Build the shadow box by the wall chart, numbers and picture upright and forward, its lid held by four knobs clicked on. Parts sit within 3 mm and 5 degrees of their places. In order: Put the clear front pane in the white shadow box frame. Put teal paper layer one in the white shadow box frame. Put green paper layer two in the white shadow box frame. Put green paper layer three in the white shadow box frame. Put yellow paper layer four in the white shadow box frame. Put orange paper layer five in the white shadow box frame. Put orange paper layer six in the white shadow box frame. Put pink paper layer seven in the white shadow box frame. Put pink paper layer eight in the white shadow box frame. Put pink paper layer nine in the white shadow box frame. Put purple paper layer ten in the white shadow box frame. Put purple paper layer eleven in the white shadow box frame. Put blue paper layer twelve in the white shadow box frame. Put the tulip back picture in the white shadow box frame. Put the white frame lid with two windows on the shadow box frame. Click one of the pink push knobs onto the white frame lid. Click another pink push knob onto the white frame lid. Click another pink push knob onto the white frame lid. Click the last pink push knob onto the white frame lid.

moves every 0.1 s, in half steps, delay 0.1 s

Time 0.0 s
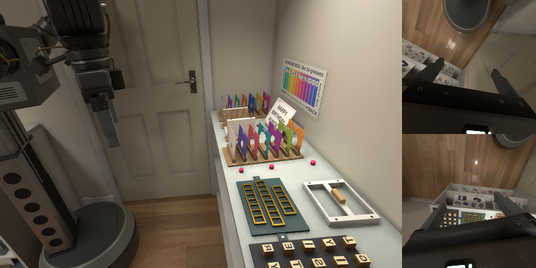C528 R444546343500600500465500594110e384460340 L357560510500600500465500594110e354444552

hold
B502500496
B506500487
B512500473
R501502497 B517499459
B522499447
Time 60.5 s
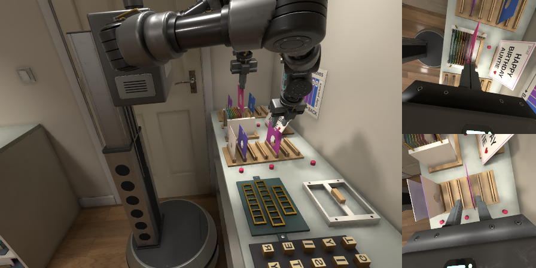C528 R564591424497588547600500505032e533500347 L541570483499598519600500502000e531469521

hold
hold
hold
L500500500
hold
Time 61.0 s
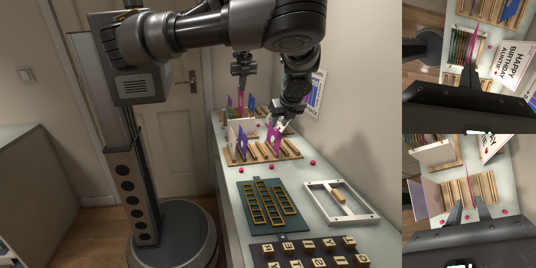C528 R564591424498588547600500505032e533500347 L541571483499598519600500502000e532470522

hold
R500508500 L498510501
R500518500 L498518501
R500526500 L499518506
R501530502 L501514509501500497500
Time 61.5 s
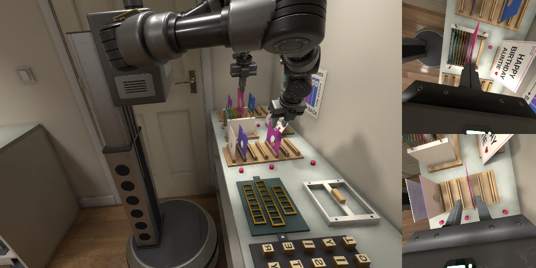C528 R564593425497588547600500505032e533501347 L541573484499598519600500502000e532471521

R500526500 L500514507
R498520501 L498520501500500500500
R500510500 L500528496506500501500
R500504500500500500468 L503536489510500501500
L501544487513500501500e510530441
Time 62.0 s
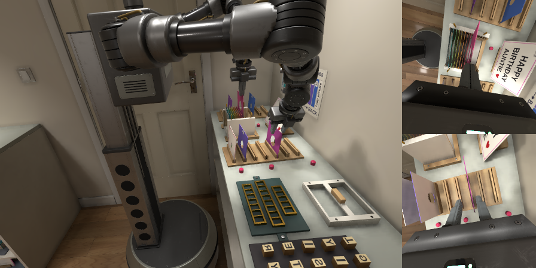C528 R564599425497588547600500505032e534505348 L541578484500598520600500502000e534475520

L500550486512500500500
R500500500 L499554491507500500500
L498556497
L498550501
L501542502
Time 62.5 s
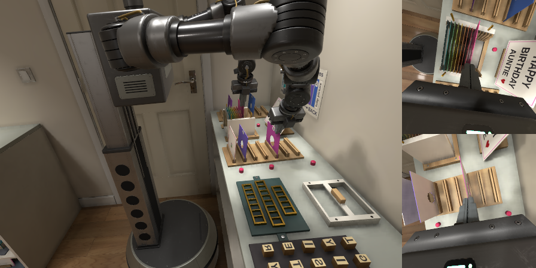C528 R564599424497588547600500505000e534505348 L541591482499596528600501502000e537485509

L500526500
L500512500500500500515
hold
hold
L498500501
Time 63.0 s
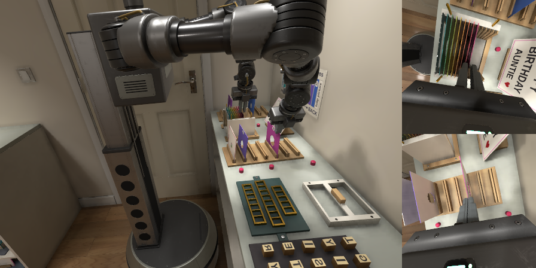C528 R564599425497588547600500505000e534505348 L541597482499596528600501502015e538490508

hold
hold
hold
R500484500 L499480503500500500517
R500466500 L499464513
R500440500e494454494 L492464548503500501500e494462535
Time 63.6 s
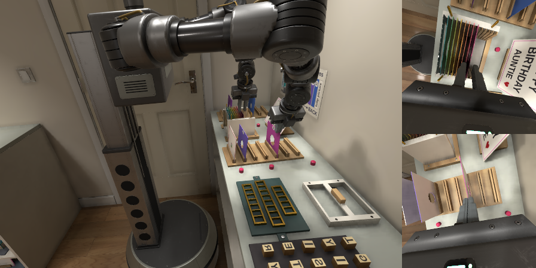C528 R565597425497588547600500505000e534504348 L541595482499596528600501502016e537490509

R498424501 L485476585507500500500
R499406503 L485488611509500499500
R498398504 L483498619509500499500
R497394511 L483502619510500501500
R492400521 L482500618510500501500e486490580
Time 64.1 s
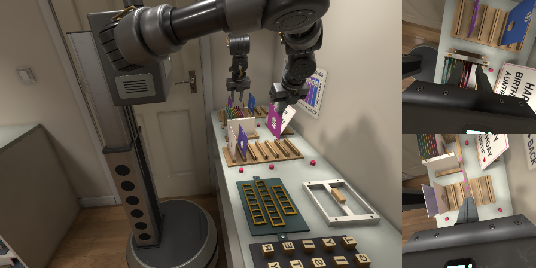C528 R564575425498588547600500505000e531490345 L538591506499594534600500502032e536483524

R480422548497500499500 L484500617509500499500e482490577
R470450573496500500500 L483500612509500499500e480494574
R464476593496500500500 L488502590507500500500
R464492601496502500500 L493502564506500501500
R463500599496502500500e522488588 L496500531
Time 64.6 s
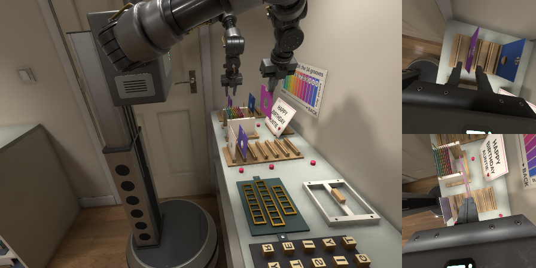C528 R558560442498589545600500504000e532479354 L534591533499592540600500502032e532482544

R461502596496500500500e518488593
R461500596496500498500e515492595
R459500599496502498500e510492598
R461500600496502500500
R465504598496502500500
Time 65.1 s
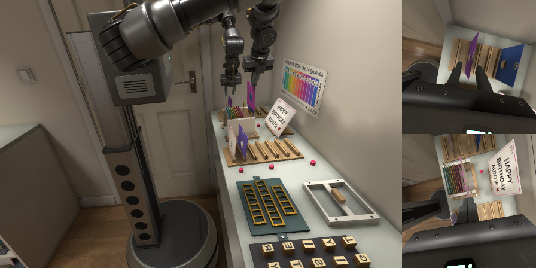C528 R548560467499591541600500503000e537476378 L534591536499591541600500502032e531482547

R472522576
R480542551
R491548523500500500500
R498540504
R501524497
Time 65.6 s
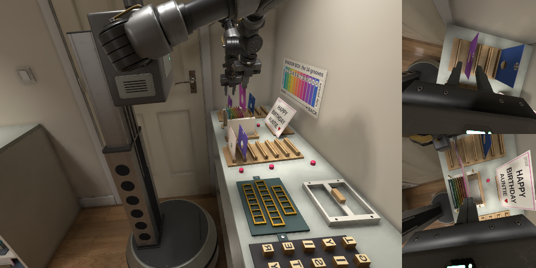C528 R543568482499592538600500502000e538481397 L534591536499591541600500502032e531482547

L500500500
hold
hold
hold
hold
R497510499 L500508500
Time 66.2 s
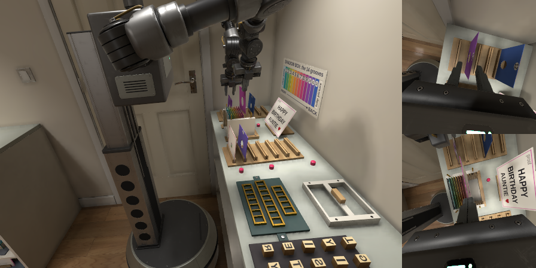C528 R543570482499592539600500502000e538483397 L534591536499591541600500502032e531482547

R496518500501502497500 L500516500
R496518505 L500526500
R501512509 L500530500e508532505
R502514506 L499528498e506538506
R501520502 L500522500e503532512
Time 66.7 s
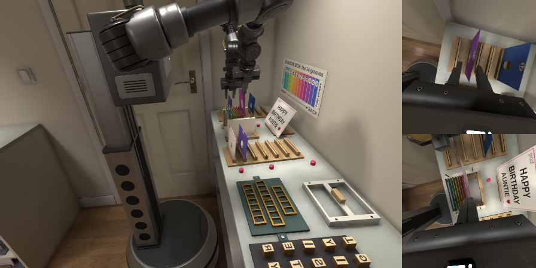C528 R543574483500592539600499501000e539485398 L534597536499591541600500502032e532487547

R498530494506500501500 L500512500
R501536487510500501500 L500504500500500500468
R499546484513500501500
R500550486513500501500
R499556491 L499498498
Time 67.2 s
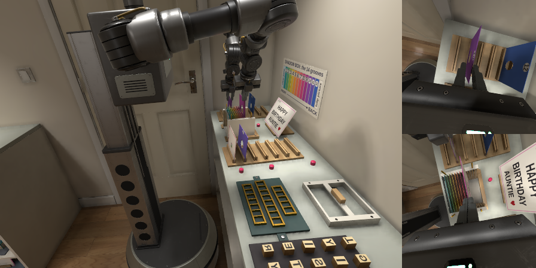C528 R543583481500589545600500501000e541493394 L534599536499591541600500502008e533491548

R501556497
R498550501502500499500
R500540500
R500526500
R499512498500500500515
